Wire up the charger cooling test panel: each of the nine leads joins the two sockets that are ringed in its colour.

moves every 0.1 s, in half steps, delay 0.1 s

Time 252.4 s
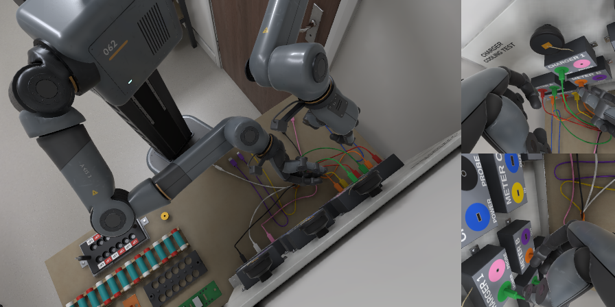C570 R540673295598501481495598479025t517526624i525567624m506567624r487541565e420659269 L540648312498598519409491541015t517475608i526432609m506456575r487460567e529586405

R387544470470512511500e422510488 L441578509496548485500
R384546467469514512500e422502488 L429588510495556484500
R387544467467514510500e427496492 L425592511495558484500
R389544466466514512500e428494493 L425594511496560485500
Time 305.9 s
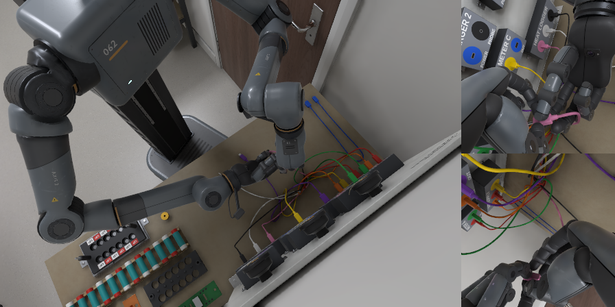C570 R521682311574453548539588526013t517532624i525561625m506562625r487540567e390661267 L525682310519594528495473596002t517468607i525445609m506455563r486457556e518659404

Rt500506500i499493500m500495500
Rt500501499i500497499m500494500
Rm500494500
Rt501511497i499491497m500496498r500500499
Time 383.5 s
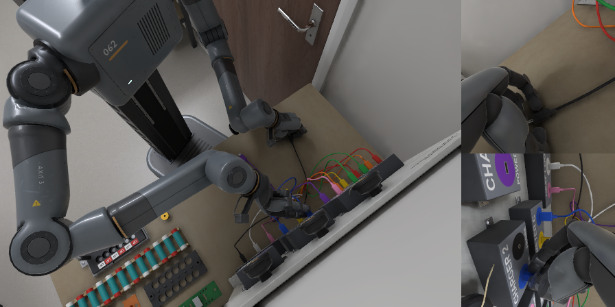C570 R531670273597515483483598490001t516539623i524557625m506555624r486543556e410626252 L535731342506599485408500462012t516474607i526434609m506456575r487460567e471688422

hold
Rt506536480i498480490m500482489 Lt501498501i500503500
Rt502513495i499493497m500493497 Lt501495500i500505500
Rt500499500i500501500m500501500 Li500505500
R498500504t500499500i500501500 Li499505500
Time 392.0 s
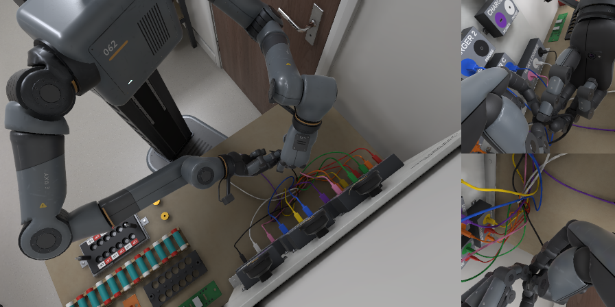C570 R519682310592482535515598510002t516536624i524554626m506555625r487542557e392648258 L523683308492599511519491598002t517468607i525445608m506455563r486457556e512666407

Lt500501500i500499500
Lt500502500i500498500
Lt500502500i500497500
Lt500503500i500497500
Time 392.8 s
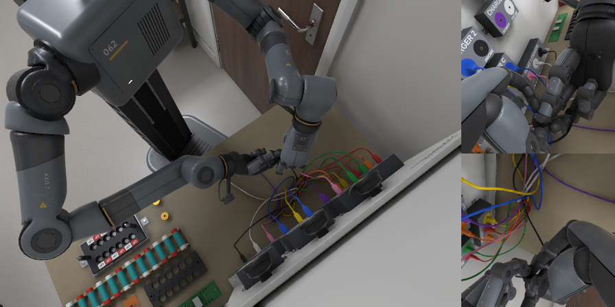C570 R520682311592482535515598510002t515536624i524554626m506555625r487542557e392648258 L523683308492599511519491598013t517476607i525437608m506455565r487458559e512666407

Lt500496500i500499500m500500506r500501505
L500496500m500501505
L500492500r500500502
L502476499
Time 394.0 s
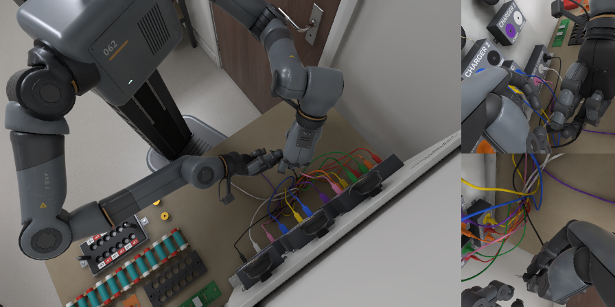C570 R520682310592482535515598510002t515536624i524554626m506555625r487542557e392648259 L523675307492599511519491598012t518473608i526434609m506456574r487460567e515663404

R480504475498514504500 L501510504481486505500
R465504456497526510500e453508512 L502518512469476509500
R456502438496536511500e444506513 L498528517459472509500
R463494430496540511500 L485542522462484504500
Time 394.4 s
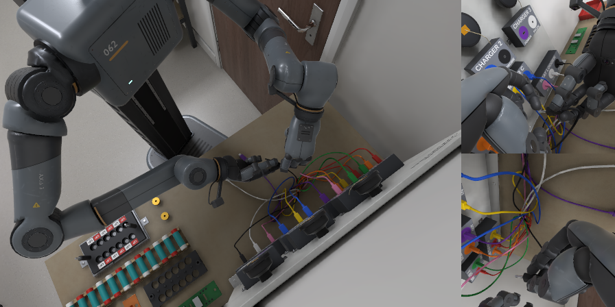C570 R515683302597488521511599507002t515536624i524554626m506555625r487542557e386649260 L524678308487599492506509599013t517474608i526434609m506456574r487460567e510668411

R481480428497538510500 L467556523476502496500
R502464425499536511500 L455570523490520485500
R514454425497532510500 L444580526500534477500
R521454430496528508500 L437582530505540473500
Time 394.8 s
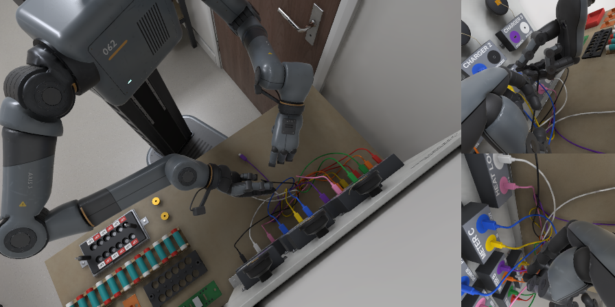C570 R512678285600495494505600503002t515536624i524554626m506555625r487542557e381645259 L516691313493597478513523596013t517474608i526434609m506456574r487460567e497678425

R520462438498522507500 L435582531505540473500
R518476452499514506500 L437580530506538475500
R515488468500508503500 L443576528505536478500
R510496484 L456572522504528482500
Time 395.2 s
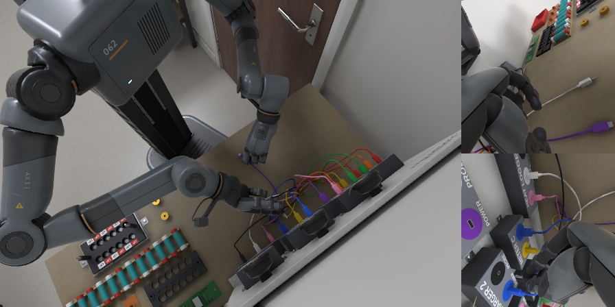C570 R516672273598500481500600501002t515536624i524554625m506555625r487542557e387640256 L503708319506598482544514589013t517474608i526434609m506456574r487460567e494678433

R505500493 L470566514501518489500
R502500499 L485546507501510494500e487506503
L495526504
L498510501
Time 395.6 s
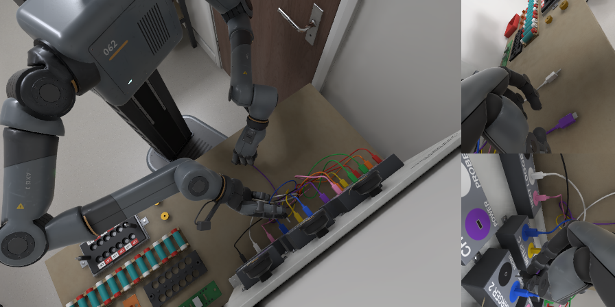C570 R517671271598500480500600501002t515536624i524554625m506555625r487542557e388640255 L498721322511598481556509583013t517474608i526434609m506456574r487460567e491678436

hold
L500500500
hold
L500500500
R502500496501498502500 L492508503500496500500
R505498491504498502500 L486518508500492500500
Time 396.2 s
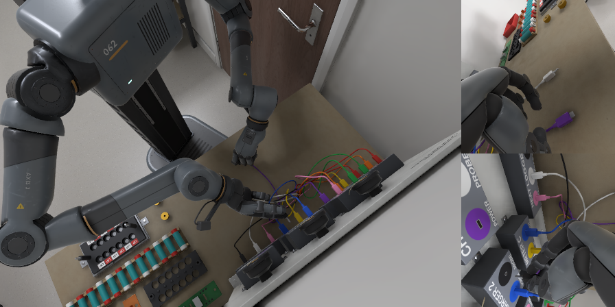C570 R517671271598500480500600501002t515536624i524554625m506555625r487542557e388640255 L498721322511598481556509583013t517474608i526434609m506456574r487460567e491678436

R507498487504498502500 L482528512500490500500
R508498484504498502500 L480532513500490500500
R510498484 L486532511500492500500
R509498485 L494526505
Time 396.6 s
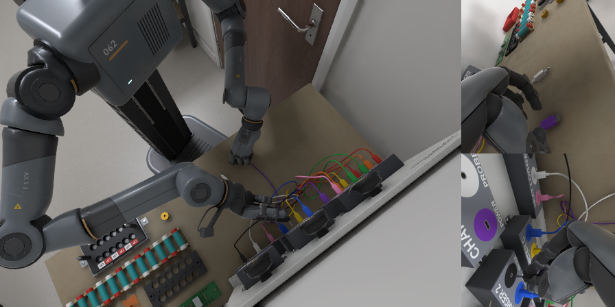C570 R518671269598502482499600504002t515536624i524554625m506555625r487542557e388637255 L494727324512598483550509586013t517474608i526434609m506456574r487460567e485680439

R507500489 L500518500
R505498491 L500512500
R504498492
Lt501500501
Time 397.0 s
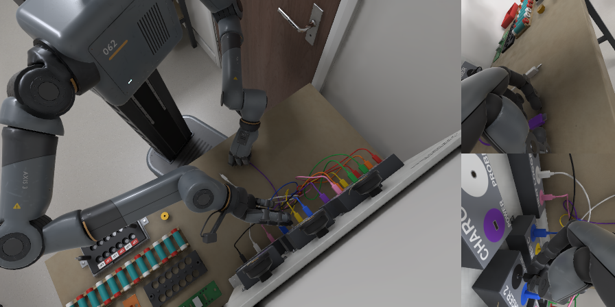C570 R520671267598502482498600504002t515536624i524554626m506555625r487542557e389637254 L494731325513598482548509587012t517474607i526434609m506456574r487460567e483681439

R505498493
hold
R505498493t509544475i498474487m500478487r500501499
R510496484t510548469i498471484m500475484
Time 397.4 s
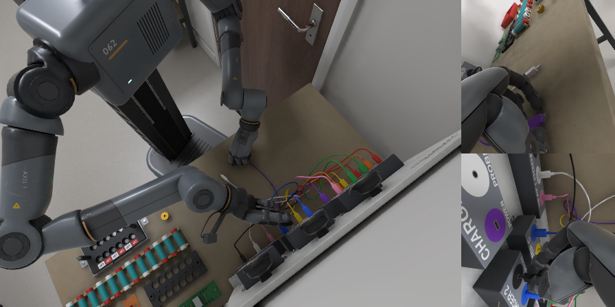C570 R520671267598502482498600504002t515536624i524554626m506555625r487542557e389636254 L494731325513598482548509587012t517474607i526434609m506456574r487460567e483681439

R514492476t510549468i498470484
R517490474m500474483 Lt502501501
R521486468
R522486467
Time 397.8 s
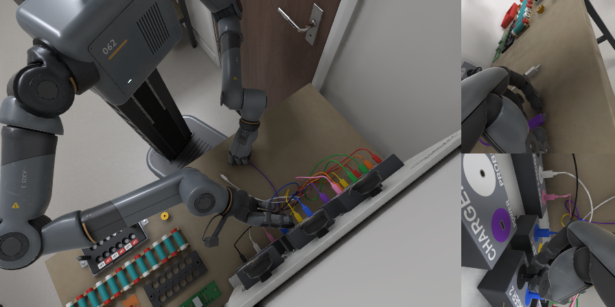C570 R521671266598503483498600505001t514537623i524555626m506555625r486543556e390635254 L493731325513598482548509587012t517474607i526434609m506456574r487460567e484681439

R517488474
R509492485e502510503
R502498499 Lt501501502
R499502506
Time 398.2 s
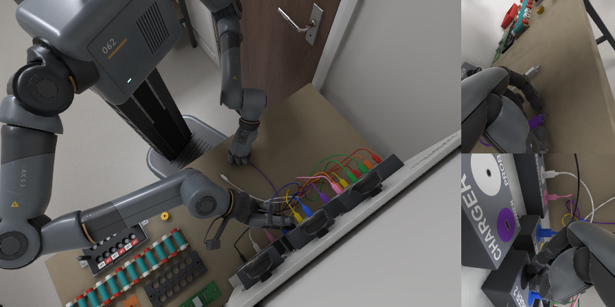C570 R521671265598504483497600505001t513537623i524555626m506556625r486543556e390636254 L493731325513598482548509587012t518474607i526434609m506456574r487460567e483681439

R498502507
R498502507
R498502507
hold
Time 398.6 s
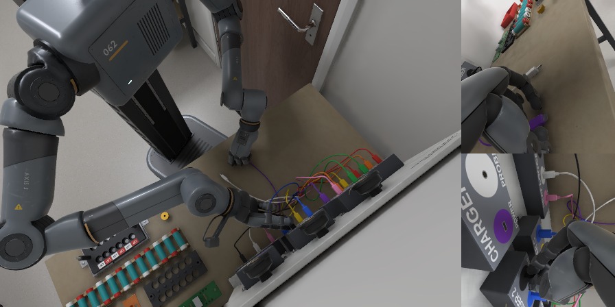C570 R521671265598502481498600504001t514537623i524555626m506555625r486543556e390637254 L494731324513598483548509587013t519474608i526434609m506456574r487460567e484681439

Lt499501501
Rt508539479i498477489m500479488 Lt499498501i500503500
Rt502515495i499492497m500493496 Lt499495500i500505500
Rt500499500i500501500m500501500 Li500505500
R498500504500500500500t500499500i500501500 Li499505500
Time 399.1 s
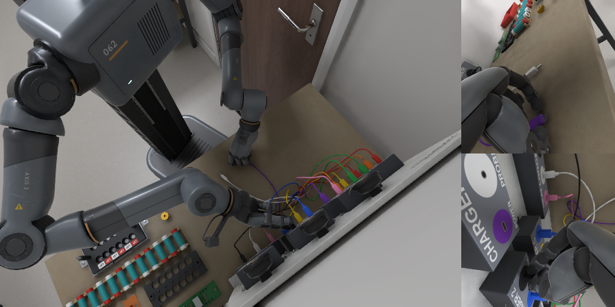C570 R521671265598502481499600504002t514536623i524555626m506556626r486543556e390637254 L494731325513598483548509587010t518473607i525436609m506456574r487460567e483681439

Rt499499500i500501500m500501500 Li500505500
R496500501t500499499i500501499m500502499 Lt500498501i500505500
R490500500t500496499i501506499m500505499r500499502 Lt500498501i500505500
R472498504t502490499i501513498m500510499r500499505 Lt500500501i500501500
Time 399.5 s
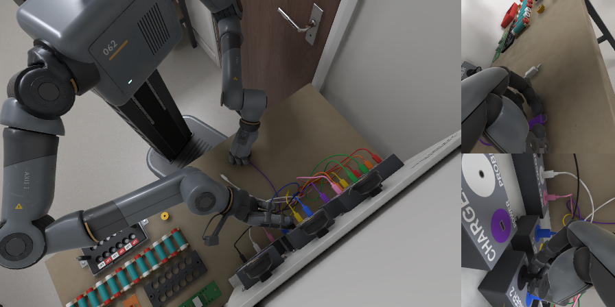C570 R520671265598502481499600504007t514534624i524557626m506558626r486543556e390637255 L494731325513598483548509587004t517469607i525443609m506456574r487460567e483681439

R455498508t502492500i501510499r500499506 Lt501498499i500503498r500500499
R443500509498500501500t502496501i500505500m500505500r500499505 L500502500t501494497i499506496m500500497r500500497
R440500512493502501500m500501500r500499505 L500498500t501491496i499509494
R450508517481502502500i500499500r500499504 L500486500m500500497r500500497
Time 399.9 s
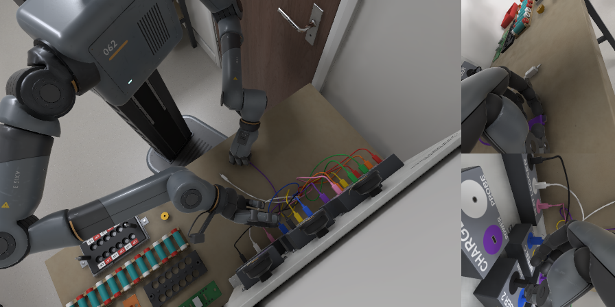C570 R512671267598502481498600504026t516526623i525568624m506568625r487541562e382634255 L494731325513598483548509587002t517469607i525444608m506456574r487460566e483681439

R463516524465502505500 L501472502t501493498i499507497m500500497r500500497
R479526532447506507500r500500502 L503460500502498503500t501496499i499505498m500500497r500500497
R490532536431508506500r500500501 L506450498505492506500m500500497r500500497
R496536537425508508500 L511446491510480515500m500500497r500500497
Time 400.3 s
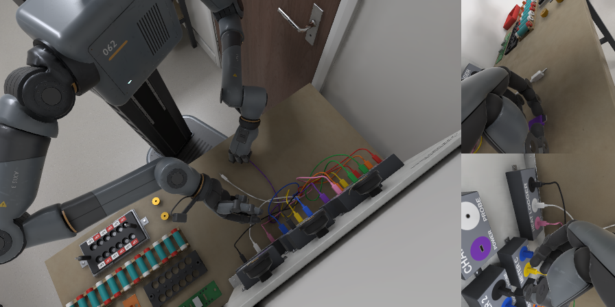C570 R503674271598500478495598478025t516526624i525567624m506568625r487540566e379638257 L493726325512598483548509587002t517468607i525444609m506456569r487460562e485680439

R497534535428508509500 L517448486517468528500m500500497
R496528531438506506500 L522452483523456535500m500500497r500499498e502514448
R497522525450504504500 L528454480528448539500e502514438
R498516517470502504500 L528456480529446543500m500499498r500499499
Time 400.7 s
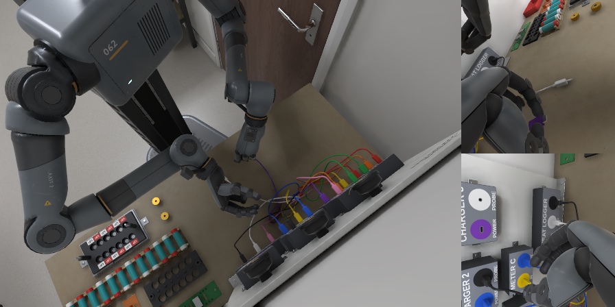C570 R502681279596493474487573433025t516526624i525567624m506568625r487540567e390654262 L497714323496600496526505597002t517468607i525444609m506456566r487460559e486682433

R497508512486502501500 L528454480530446545500
R493508523492506496500 L529454482530444545500r500499499
R488514540494508489500 L530456484528444542500
R481518563493512485500 L528460483525444539500
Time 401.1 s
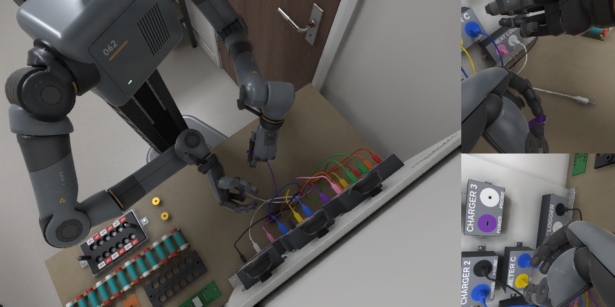C570 R501683283596489473485561422025t516526624i525567624m506568625r487540567e394659265 L501704319462592509486484598002t517468607i525444609m506455564r487458557e487683419

R475522578489516483500 L522464483523442533500
R473524582488518482500 L515470480515438519500t502495499r500499499e503498488
R476524580489516480500e521562578 L508476478511436507500t502494498i500506496e497502502
R481516563492512483500e504552573 L503482478507434499500t502493498i499507496e484506500
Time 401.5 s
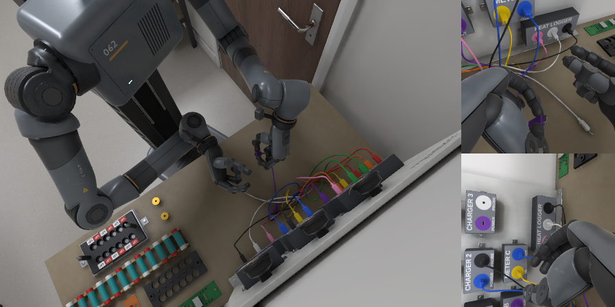C570 R496688298590476464483557420025t516526624i525567624m506568625r487540567e400672277 L506696315438579500452463580002t517468607i525444609m506455564r486458557e488683411

R485512542494508489500e493538559 L499484473506432495500t502492497i499508495e490504500
R492506519e489522537 L498484471505432493500t502491496i499509494e496502495
R499504506e489510519 L498484471505430493500t502490496i499510494e504496486
R502500499500500500500 L498484471506432495500e517490476
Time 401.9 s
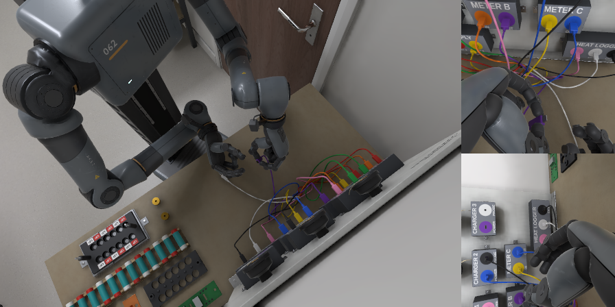C570 R492690308585466459483555418025t516526624i525567624m506568625r487540567e399680289 L506692309446580474420461545002t517468607i525444609m506455564r486457556e486683411

L498484471506432495500e521486465
L498484471506434495500e528480455
L496486472506440495500e537474453
L499490480505456496500e534474463
